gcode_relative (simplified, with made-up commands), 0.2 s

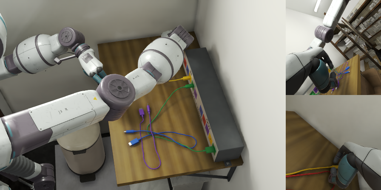R 732 429 1, 12 5 -99, -4 100 4, 7, tips 25 38 133, 26 78 135, 9 54 92. L 420 185 115, 43 -50 -76, -26 73 -63, 6, tips 24 -39 133, 26 -77 135, 9 -55 93. Base. Camera 418 -640 1205, 10 58 -81, 98 -18 -1

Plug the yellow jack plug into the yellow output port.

T1 G91 G1 X0.5 Y0.8 Z-1.0 A0.0 B0.0 C0.0 S3.1
T1 M100 (index) 1.2 -2.5 0.1
T2 G91 G1 X0.0 Y0.0 Z0.0 A0.0 B0.0 C0.0 S5.9
